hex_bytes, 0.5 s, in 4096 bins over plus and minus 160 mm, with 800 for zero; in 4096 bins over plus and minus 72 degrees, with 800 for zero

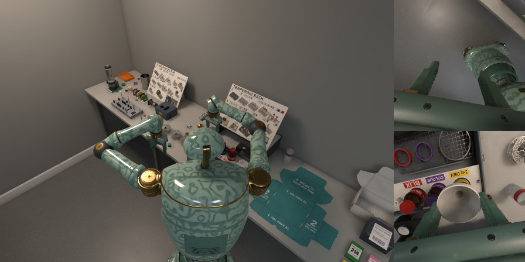R 102 978 1139, 0 100 0, -73 0 69, 64. L -216 980 961, 1 100 -1, 92 -1 -39, 68. Base. Camera 2008, 0 65 76, 100 0 0

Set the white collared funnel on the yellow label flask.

6DC80186A800800800827800800800800800800614800800800
